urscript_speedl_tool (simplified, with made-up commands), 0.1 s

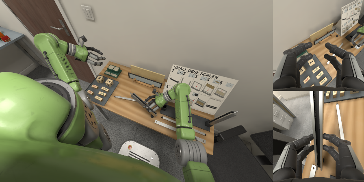R 71 666 295, -73 68 -9, 15 28 95, 18, tips 18 -17 145, 18 18 145, -18 18 145, -18 -17 145. L -223 441 518, 67 64 36, 48 -1 -88, 34, tips 19 25 146, 18 -25 146, -18 -25 146, -18 25 146. Base. Camera 1543, 0 85 53, 100 0 0

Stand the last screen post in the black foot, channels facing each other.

right: speedl(in_tool([-0.023, 0.019, -0.115, -0.08, 0.65, -0.23]), a=5)
right: rq_move(247)
right: set_thumb([0.000, 0.000, 0.000])
right: set_index([0.000, 0.000, 0.000])
right: set_middle([0.000, 0.000, 0.000])
right: set_ring([0.000, 0.000, 0.000])
left: speedl(in_tool([0.000, 0.000, 0.000, 0.00, 0.00, 0.00]), a=5)
left: rq_move(187)
left: set_thumb([0.000, 0.000, 0.000])
left: set_index([0.000, 0.000, 0.000])
left: set_middle([0.000, 0.000, 0.000])
left: set_ring([0.000, 0.000, 0.000])
set_base([0.000, 0.000, 0.00])
